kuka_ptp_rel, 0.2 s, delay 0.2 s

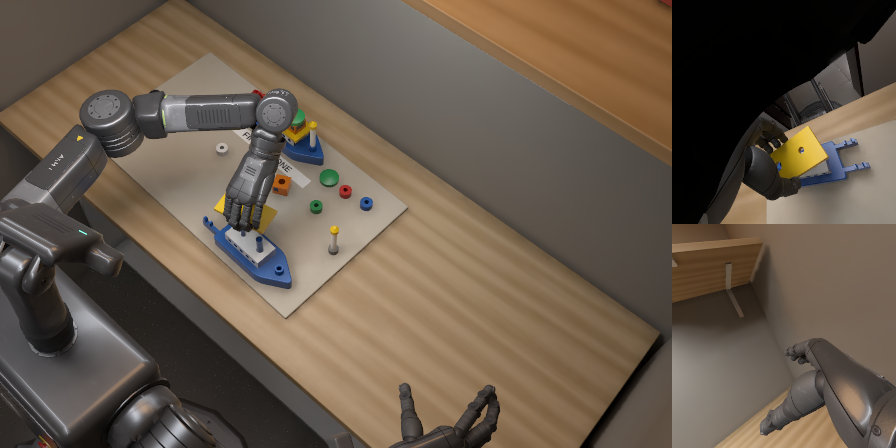R joints 17 51 67 134 66 -91 70, 328 -473 404, 86 38 -33, 49 -80 34, 96, tips 15 -12 123, 21 106 124, 4 106 125, -13 107 122, -28 104 102. L joints 96 17 -83 67 124 -112 -107, 454 69 159, 0 0 -100, 97 22 0, 54, tips 14 -11 124, 21 -80 125, 4 -80 125, -13 -77 121, -28 -76 109. Torso joints 248. Base. Camera -60 -574 1405, 41 33 -85, 67 -74 3

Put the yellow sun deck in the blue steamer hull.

R: PTP_REL {A1 0.00, A2 0.02, A3 -0.04, A4 0.08, A5 -0.02, A6 -0.01, A7 0.08}
L: PTP_REL {A1 1.15, A2 -0.68, A3 -3.02, A4 0.27, A5 1.26, A6 1.18, A7 -3.11}
L: GRIP(39.9)
